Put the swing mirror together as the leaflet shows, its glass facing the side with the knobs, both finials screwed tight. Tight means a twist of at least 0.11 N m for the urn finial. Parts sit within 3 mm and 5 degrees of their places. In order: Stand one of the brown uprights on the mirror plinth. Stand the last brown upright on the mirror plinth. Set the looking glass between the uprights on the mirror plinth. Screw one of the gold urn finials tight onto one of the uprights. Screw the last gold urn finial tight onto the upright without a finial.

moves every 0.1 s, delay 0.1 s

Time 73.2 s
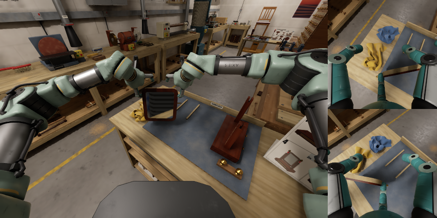C542 R520580388484570570590539481100t500442647i550529647m451532647e590530313 L473580388515570570590461520099t500558646i550471647m452468646e405555310 E500541

hold
R493496497 L509496497
R497495497500499504500 L514496495498498495500m488531496
R504494498499497503500 L520495493496495494500
R515491499499493502500 L531493489493492491500
R525489500498489501500e513505496 L542492485490488489500e534487515
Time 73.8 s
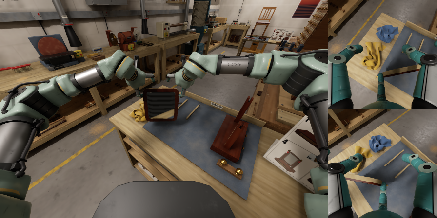C542 R523580388482571568591538485100t500442647i550529647m451532647e594531312 L476580386514572567588459525100t500558646i550471647m452468646e408553312 E500541

R534487500498485500500m490468495e532505485 L552491481488486487500e542482516
R539486499498483499500 L557490479487484486500
R541484498498482499500 L560489478487483485500
R540485498498483499500 L561490477487483485500
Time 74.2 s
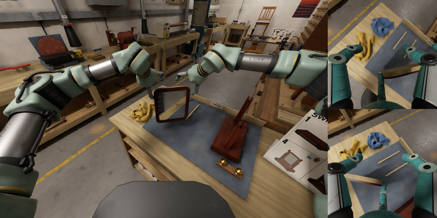C542 R536577389475573563594533500100t500442647i550529647m451532646e603531307 L489579381513579560579455542100t500558646i550471647m452467646e417548315 E500541

R538486497497483499500 L561491476488483484500e551492511
R537486496497483499500 L561490476489484484500e549492508
R536486495497483498500 L561490475490484483500m488531497
R535486494498483498500 L562490475491484483500
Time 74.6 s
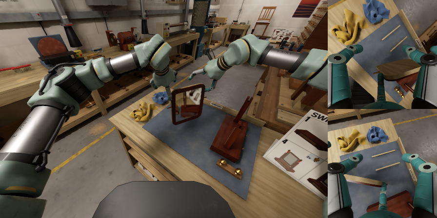C542 R552573390466576555594527520100t500442647i550529647m451532646e613532300 L508577373515586549564453562099t500558646i550471647m453467646e433544319 E500541

R535487493498483498500 L562490475493484482500m487531497
R535487491497483498500 L563490476494484482500
R534488490497483498500 L563491477495484482500m487531496e545502499
R534487489497484498500 L563491477496484482500
